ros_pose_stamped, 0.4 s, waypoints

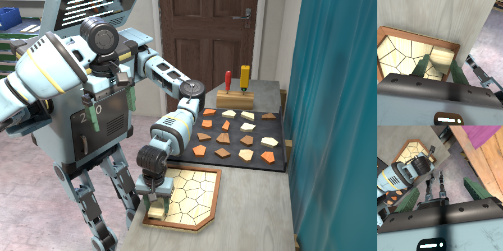R 399 -167 446, 0 0 -100, 0 -100 0, 110. L 429 -84 57, -1 0 -100, -88 -48 1, 53. Base. Camera 998 -584 877, -54 64 -55, 78 63 -3
right_pose: {position: {x: 0.3988, y: -0.1667, z: 0.4464}, orientation: {x: -1.000, y: 0.001, z: -0.001, w: 0.002}}
right_gripper: {position: 0.1100}
left_pose: {position: {x: 0.4292, y: -0.0839, z: 0.0569}, orientation: {x: 0.859, y: -0.511, z: -0.002, w: 0.002}}
left_gripper: {position: 0.0531}
base: {forward: 0.0000, left: 0.0000, turn_left: 0.000}

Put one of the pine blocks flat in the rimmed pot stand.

right_pose: {position: {x: 0.3986, y: -0.1669, z: 0.4468}, orientation: {x: -1.000, y: 0.001, z: -0.001, w: 0.002}}
left_pose: {position: {x: 0.4299, y: -0.0828, z: 0.0484}, orientation: {x: 0.859, y: -0.512, z: -0.002, w: 0.002}}
left_gripper: {position: 0.0475}
base: {forward: 0.0001, left: 0.0000, turn_left: 0.000}
